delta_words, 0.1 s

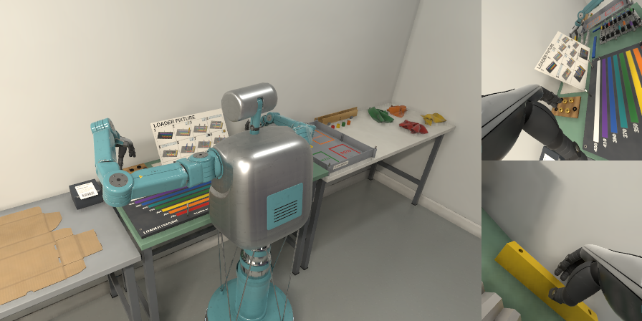R 105 923 1956, -24 94 24, -66 -34 67, 25, tips 15 26 125, 24 66 126, 6 67 125. L -442 742 1229, 0 100 0, -18 0 -98, 96, tips 15 12 123, 21 -106 124, 4 -106 125. Base. Camera 970, 3 50 86, 100 -5 0

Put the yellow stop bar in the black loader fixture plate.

R down 13 tipaway 0t500500500i500500500m500500500 L right 0 B500500500
